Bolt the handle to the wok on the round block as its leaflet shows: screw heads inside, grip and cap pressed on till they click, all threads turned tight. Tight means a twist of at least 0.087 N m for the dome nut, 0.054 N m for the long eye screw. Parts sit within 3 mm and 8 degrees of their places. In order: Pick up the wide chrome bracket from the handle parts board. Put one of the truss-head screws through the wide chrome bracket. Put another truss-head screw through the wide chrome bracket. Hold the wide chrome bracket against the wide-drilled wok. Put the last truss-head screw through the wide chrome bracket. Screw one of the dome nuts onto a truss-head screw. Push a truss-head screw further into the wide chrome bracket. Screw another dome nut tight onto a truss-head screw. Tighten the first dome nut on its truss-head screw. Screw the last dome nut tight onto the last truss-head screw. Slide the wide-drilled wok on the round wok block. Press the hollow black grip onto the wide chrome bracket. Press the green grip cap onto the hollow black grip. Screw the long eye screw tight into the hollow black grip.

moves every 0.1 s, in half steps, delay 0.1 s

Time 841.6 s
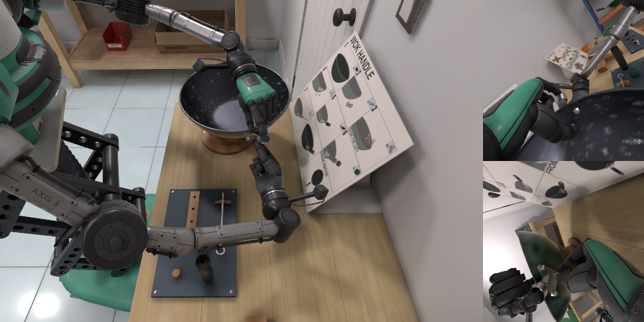C552 R510637371453454575528573563000t514541624i516555626m506543573r490540564l479539558e449610300 L509627371518588455468548582040t516487625i515410626m506455563r490457556l478458551e425587458

R499500503500500500500t501505498i501490497m500501500r500501500l500501500
Rm500500497r500501498
Rt501504498i501492497l500501498
R499496503t501504498m500500498r500500498
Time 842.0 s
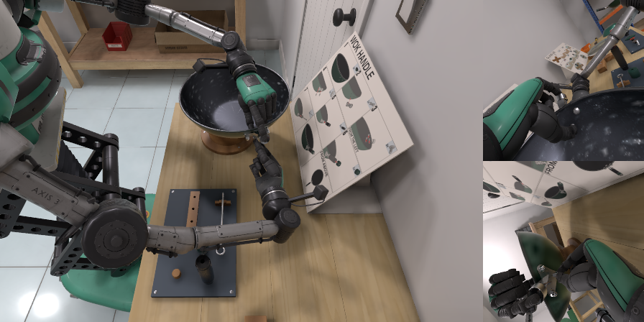C552 R510637371453454575528573563000t515542624i517552626m506543572r490541564l479540558e449610300 L509627371518587455468548581040t516487625i515410626m506455563r490457556l478458551e425587458

R500500500
R500500500m500500499
Rt501504499l500500499
hold
Rt501503499i501494498
Rt501500500i500499499m500500502r500500501l500500501
Rt500496500i500503500m500500503r500500502l501499502
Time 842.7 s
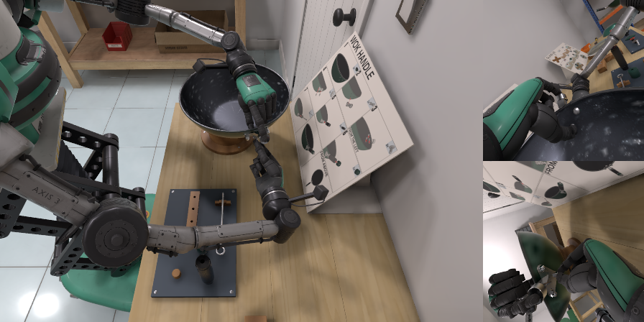C552 R510637371453454575528573563000t515541623i517552625m506543570r490541563l478540556e449610300 L509627371518587455468548581040t516487625i515410626m506455563r490457556l478458551e425587458

Rt500491501i499508501l501499503
Rt500491501i499508501r500500502l500500501
Ri499508500m500500501l500500501
Rt500498500i499503499r500500501
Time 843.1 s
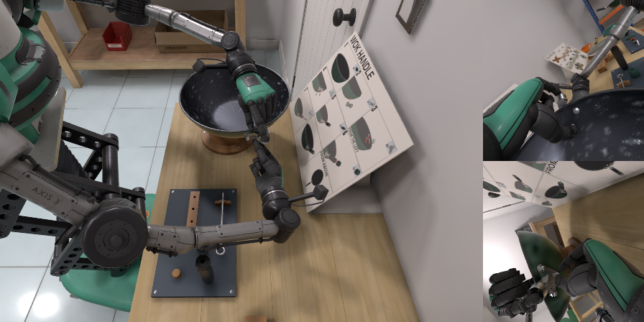C552 R510637371453454575528573563004t515533624i516560626m506543574r490540565l478539559e449610300 L509627371518587455468548581040t516487625i515409626m506455563r490457556l478458551e425587458

hold
hold
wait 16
R496492506
R494484512
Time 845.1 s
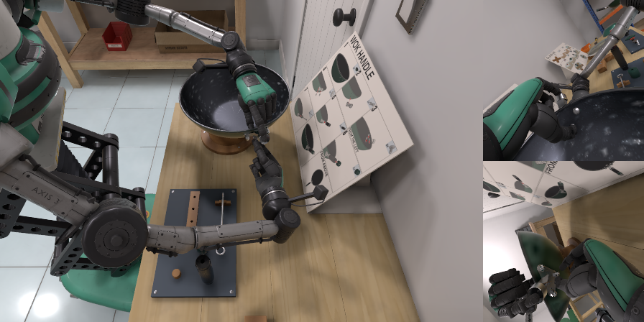C552 R509637371453454575528573563005t515532624i515561625m507544574r490540566l479539559e449610300 L509627371518587455468549581040t516487625i515410626m506455563r490457556l478458551e425587458

R494486512
R497494508
hold
Rt501500501i500500501
hold
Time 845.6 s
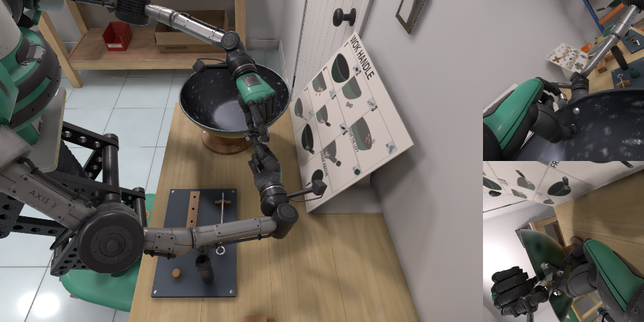C552 R509635373453454575528573563005t515533625i515562626m507543574r490540566l479539559e448611298 L509627371518588455468548582040t516487625i515410626m506455563r490457556l478458551e425587458

hold
hold
Ri500499499
Rt501499500
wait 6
Rt502499500
hold
hold
R500496504
Rt502499501i500500501
hold
Rt502499501
hold
Ri500499499
hold
hold
hold
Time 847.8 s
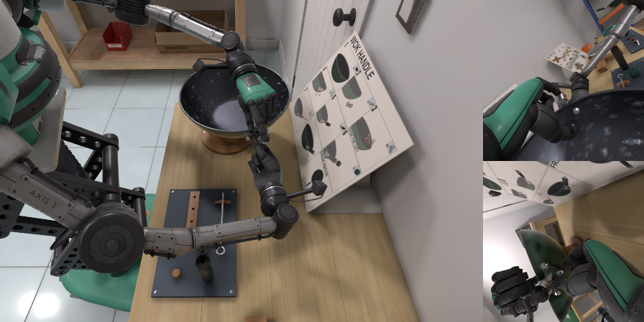C552 R509635373453454575528573563005t515533624i515561625m507543574r490540566l479539559e448611298 L509627371518587455468548581040t516487625i515410626m506455563r490457556l478458551e425587458

hold
hold
hold
hold
hold
Rt503498500
hold
hold
hold
hold
hold
hold
hold
Rt503498501
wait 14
R503500501
R504502498
R504502498
R502502499t502499501
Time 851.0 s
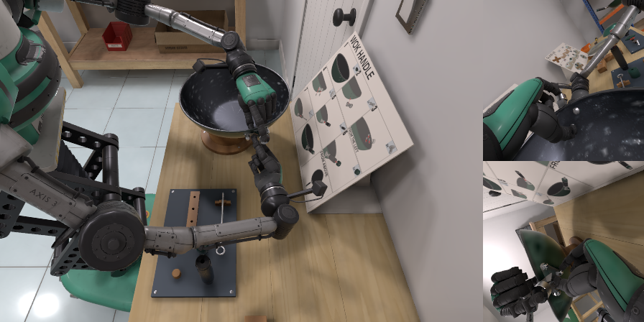C552 R509636372453454575528572563006t516531625i516561625m507543574r490540566l479539559e448610299 L509627371518587455468549581040t516487625i515409626m506455563r490457556l478458551e425587458

hold
Rt501500500
hold
hold
Rt500501500
hold
Rt499501500
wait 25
Rt499506499i500497500
Rt499507499i500496500
Ri501495500
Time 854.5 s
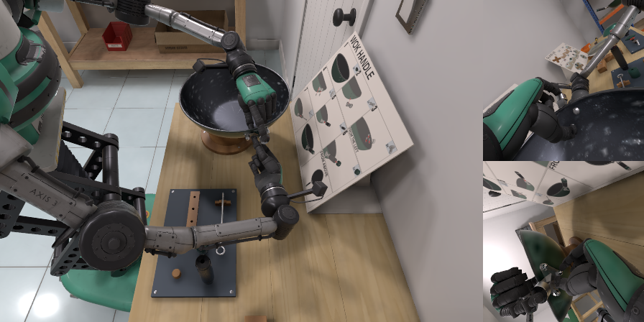C552 R509636372453454575528573563001t515536624i516560626m507543574r490540566l479539559e448610299 L509627371518587455468549581040t516487625i515409626m506455563r490457556l478458551e425587458

Ri500501500
Rt501504499i501494498
Rt502509497i502489496m500500497r500500498l500500498
Rt502513495i502485494r500500497l501500497
Rm500500497
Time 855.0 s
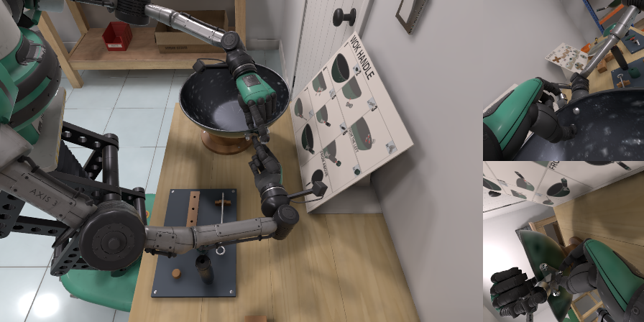C552 R509636372453454575528573563000t515538624i516558625m507544573r490540565l478539558e448610299 L509627371518587455468549581040t516487625i515409626m506455563r490457556l478458551e425587458

Rt502513495i502486495m500500497r500500497l501501497
Rm500500497r500500497
Rm500500497l500500498
Rm500500497r500500497l500500498
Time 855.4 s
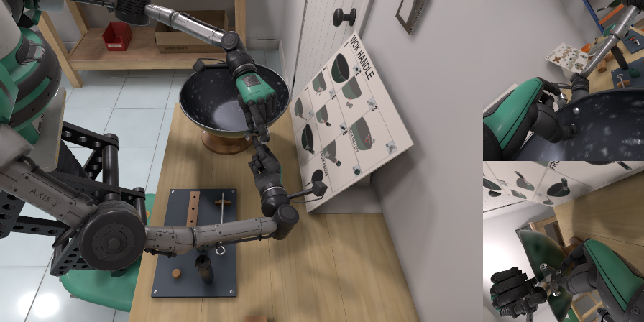C552 R509636372453454575528573563000t515538624i516558625m507544569r490540561l479540555e448610299 L509627371518587455468549581040t516487625i515410626m506455563r490457556l478458551e425587458

hold
Rm500500497r500501497l500501498
hold
Rm500500497l500501498
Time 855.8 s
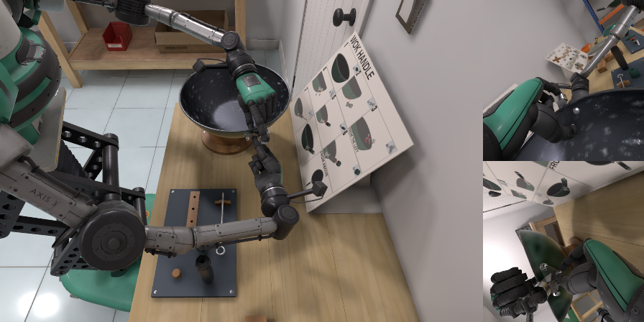C552 R509636372453454575528573563000t515538624i516558625m507544565r490541558l479541552e448610299 L509627371518587455468549581040t516487625i515409626m506455563r490457556l478458551e425587458

hold
Rm500501498r500501499l500501499
hold
hold
Rr499501499
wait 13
Rt504519493i504479492
Rt504523490i505476489
Ri504476489
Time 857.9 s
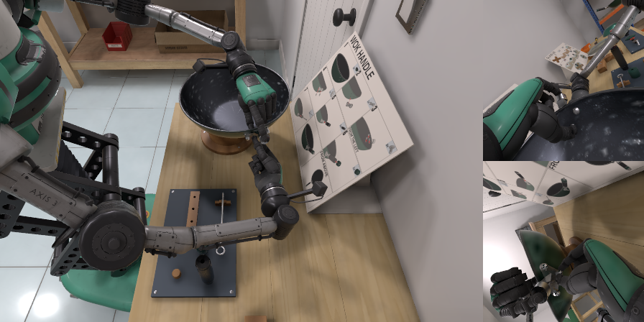C552 R509636372453454575528573563000t515538624i518557626m507545563r490543556l478542551e448610299 L509627371518587455468549581040t516487625i515410626m506455563r490457556l478458551e425587458

Rt504523490i502476488
hold
Rt505521491i504478490
R497492508502498499500t502512495i501486494
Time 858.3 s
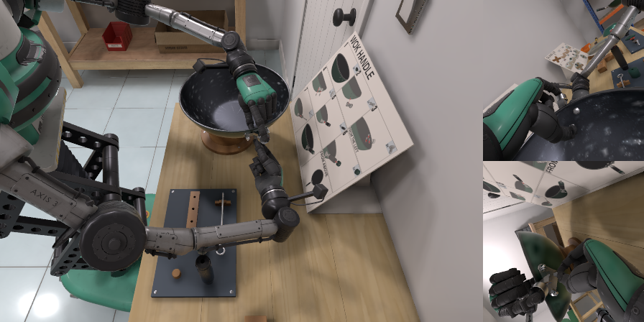C552 R510637371453454575528573562000t514545621i518553624m507545563r490543556l478542551e448610299 L509627371518588455468548582040t516487625i515410626m506455563r490457556l478458551e425587458

Rt502505498i500492497m500500501r500500501l501499501
Rt501493503i499505502m499499508r500498507l501498506
Rt502498503m499499511r500498510l501497509
Rt502497502
